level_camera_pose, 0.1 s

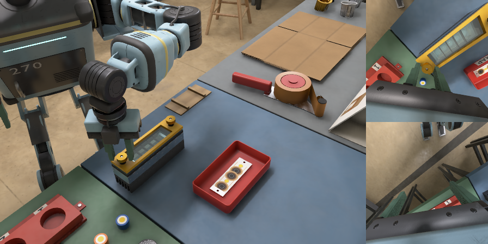R -514 558 633, 0 100 0, 91 0 40, 110. L -177 606 582, 0 100 1, 100 0 -5, 34. Base. Camera 715, -4 66 75, 100 5 0
R371639408500600500591500540110 L456652396500600501600500495034 B500500500

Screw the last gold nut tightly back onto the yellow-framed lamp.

L456645397
